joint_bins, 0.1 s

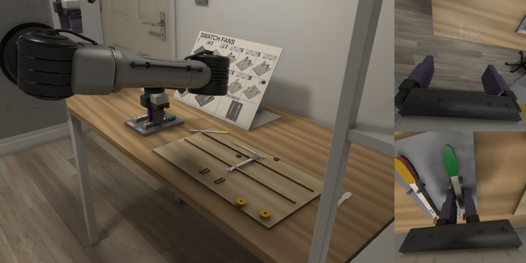R joints 78 7 -100 93 -102 79 -92, 445 72 38, 0 1 -100, 1 -100 -1, 18. L joints 16 107 -5 126 110 -89 32, 332 443 304, 0 0 -100, 0 -100 0, 94. Torso joints 382. Base. Camera -146 -890 538, 56 70 -44, 78 -63 0

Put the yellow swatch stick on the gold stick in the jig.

130 128 129 129 130 130 128 48 128 128 128 128 128 128 128 255 128 128 128 128
